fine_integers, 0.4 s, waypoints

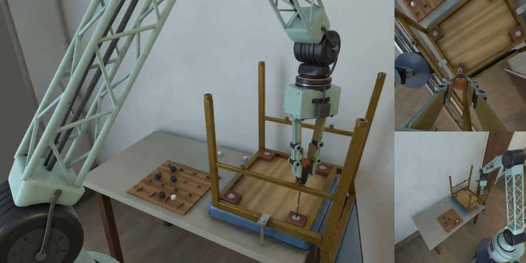R 246 -656 283, -8 5 -100, 3 -100 -5, 31. Base. Camera -447 -189 803, 87 -20 -44, -25 -97 -6
24638,-65604,28284,-30851,-443,1287,3145,0,0,0

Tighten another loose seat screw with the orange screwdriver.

24783,-65215,27984,-29411,9739,1692,0,16,8,1
